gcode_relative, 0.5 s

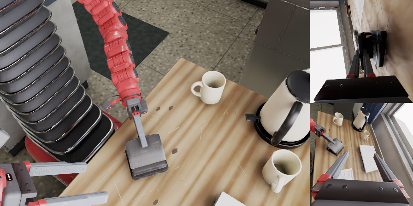R 640 -305 1150, 47 68 -57, 88 -28 39, 80. L 580 -82 864, 76 -61 -24, -19 15 -97, 9. Camera 832 -375 1617, -34 47 -81, 82 57 -1

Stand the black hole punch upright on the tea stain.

T1 G91 G1 X0.2 Y-0.6 Z-0.3
T2 G91 G1 X-0.2 Y-0.5 Z0.4 A0.4 B0.1 C0.0 S28.3
